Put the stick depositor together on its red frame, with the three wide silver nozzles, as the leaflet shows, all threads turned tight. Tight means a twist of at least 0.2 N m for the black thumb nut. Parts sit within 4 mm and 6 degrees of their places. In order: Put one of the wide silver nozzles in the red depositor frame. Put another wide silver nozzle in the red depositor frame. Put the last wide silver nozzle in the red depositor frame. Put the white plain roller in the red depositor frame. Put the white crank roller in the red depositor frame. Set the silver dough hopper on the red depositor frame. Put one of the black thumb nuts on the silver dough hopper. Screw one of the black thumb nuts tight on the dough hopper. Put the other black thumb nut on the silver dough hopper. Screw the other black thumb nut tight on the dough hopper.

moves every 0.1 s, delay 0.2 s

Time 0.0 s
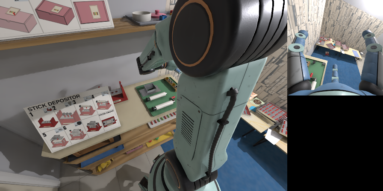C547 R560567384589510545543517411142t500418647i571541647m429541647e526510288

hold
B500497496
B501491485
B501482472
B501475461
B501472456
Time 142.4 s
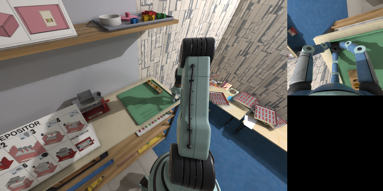C547 R569665399507600499402507516026t500479646i518511647m482511647e547542341

Rt500505497i491495495m509495495
Rt500510495i485491491m515492492
Rt500513493i482490489m518490490
Ri484491491m517491491
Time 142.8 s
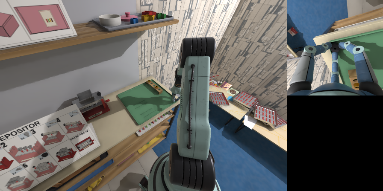C547 R569665399507600499402507516023t500481647i517510648m483510648e547541341

hold
R500499500
R500492500t500512495
R498484500
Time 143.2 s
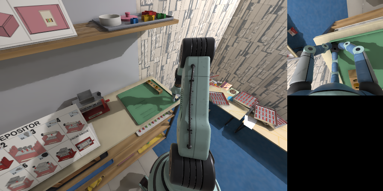C547 R569665399507600499402507516020t500482646i515509646m483509646e547541341

R492478500
R486476501
R485481500
R486487501t500508496i487493493
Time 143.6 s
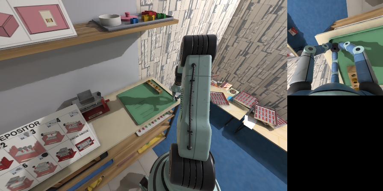C547 R568659399507600500402507516020t500482646i515509646m483509646e545538338

R492493501t500504498
Rt500496504i504503505m496503505
R500500500i504503505
Rt500498503i502502504m497503504
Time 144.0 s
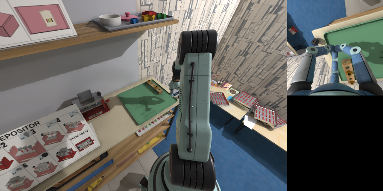C547 R562653400507600499402507516000t500491642i506503642m494503641e542535335

Rt500502502i498499502m501500502
Rt500504501m503499501
Rt500505500i496497500m504498500
Rt500506500i496498500m505497500
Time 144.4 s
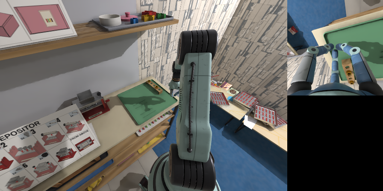C547 R562653400507600499402507516006t500488646i509505647m490506646e542535335

Rt500504498i495497497m505497497
Rt500507496i491495494m508495495
Rt500505497i493495496m506496496
Rt500505498i493496497
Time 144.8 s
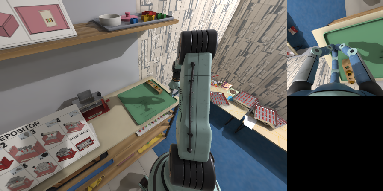C547 R562653400507600499402507516000t500492648i506504648m493504648e542535335

hold
hold
Rm506497497
R499498502t500504498i494497497m505497498
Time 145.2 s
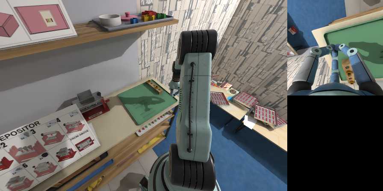C547 R562653400507600499402507516000t500492647i506503648m493503647e542535335

R495492507t500496499i502502498m498502499
R491485512t500486500i514508500m487508500
R489481516t500481500i520512500m481511500
R488480516t500481500i518510500m483510500
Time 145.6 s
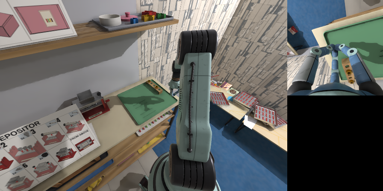C547 R561651401507600499402507516000t500492647i506504647m493504647e542535335

R490483514t500489500m490506500
R493488511
R496494506t500499500
hold
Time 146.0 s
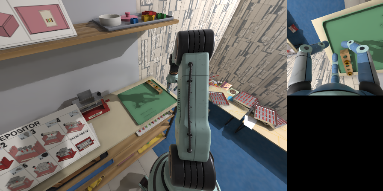C547 R557643407507600499402507516041t500471647i524514647m475514647e540535335

hold
R511498501
R523496504499500501500
R536494507497500503500
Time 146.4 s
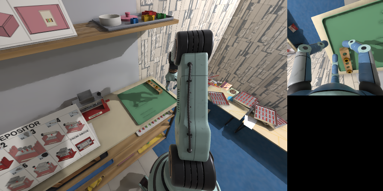C547 R556642409507600499402507516043t500470647i526515647m474515647e539535335

R546493509497500503500
R551493510497500503500
R552492510497500503500
R551492510497500503500
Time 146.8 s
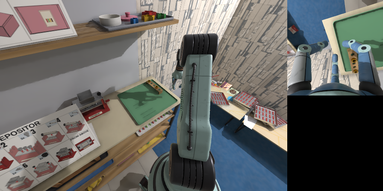C547 R568640411504600496401505516044t500470647i526515647m474515647e547539338

R547493509497500503500
R536495507498500502500
R523497504499500501500
R511498502
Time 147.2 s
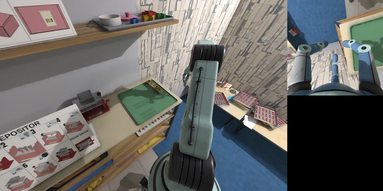C547 R592636415499600491401500516044t500470647i526515647m474515647e561549344

hold
hold
hold
R490498497501500500500
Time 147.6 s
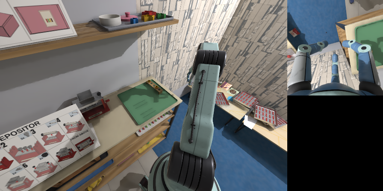C547 R599635416498599490401499516044t500470647i526515647m474515647e565554345

R477495492503500500500
R462490485506500499500
R451488480508500499500
R445487478508500499500
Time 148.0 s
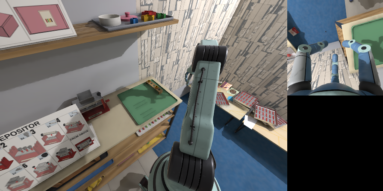C547 R592633414498600493401499516044t500470647i526515647m474515647e562549343

R444487477507500499500
R443488476507500500500
R443489475506500501500
R443491475505500501500
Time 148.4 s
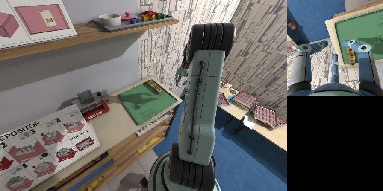C547 R568628405500600506401499516044t500470647i526515647m474515647e547529328

R443493474504500501500
R444494473504500502500
R445495472503500503500
R446496471502500503500
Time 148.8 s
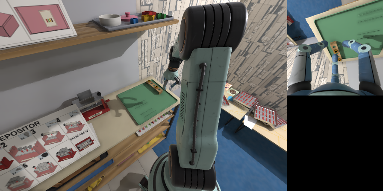C547 R542624394499599514401497516044t500470647i526515647m474515647e535518313

R446498471
R445499470500499503500
R447499471500499504500
R450500472
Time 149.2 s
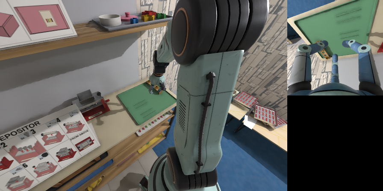C547 R518623381496598518401493516044t500470647i526515647m474515647e528513300

R454500474499500503500
R464500480499500503500
R478500488
R490500495
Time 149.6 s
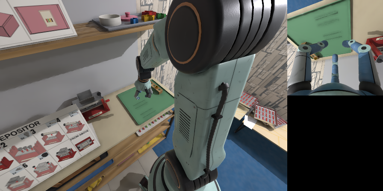C547 R496622369491598518402489515044t500470647i526515647m474515647e525511291

hold
hold
hold
hold
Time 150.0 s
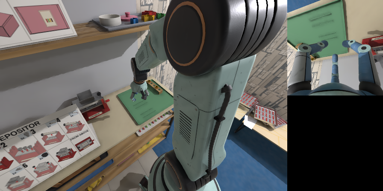C547 R492623367490598518402488515044t500470647i526515647m474515647e525510290

hold
B500499500
B500497500
B499495500
B499493499
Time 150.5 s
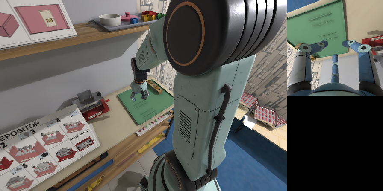C547 R492622367490598518402488515044t500470647i526515647m474515647e525510290

R500500500 B499492499
B499490499
B498488499
B498485499
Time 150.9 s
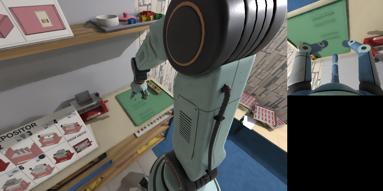C547 R492623367490598518402488515044t500470647i526515647m474515647e524510290

B498483499
B498482498
B498481498
B498479498
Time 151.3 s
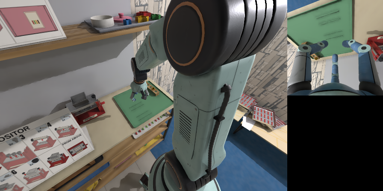C547 R492623367490598518402488515044t500470647i526515647m474515647e524510290

B497477498
B497475498
B497474498
B496472498
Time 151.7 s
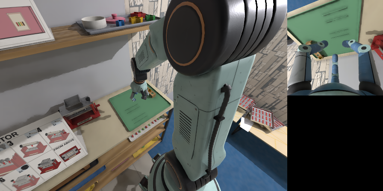C547 R492623367490598518402488515044t500470647i526515647m474515647e524510289

B496471497
B496470497
B496468497
B496467497
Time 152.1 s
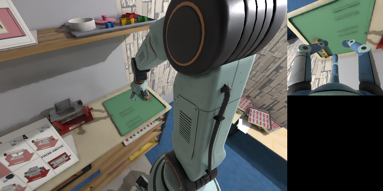C547 R492622367490598518402488515044t500470647i526515647m474515647e523510289

B496466497
B496466497
B496464497
B496463497
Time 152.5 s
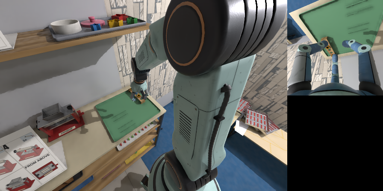C547 R492623367490598518402488515044t500470647i526515647m474515647e523510289

B495463497
B495462497
B495461497
B495461496
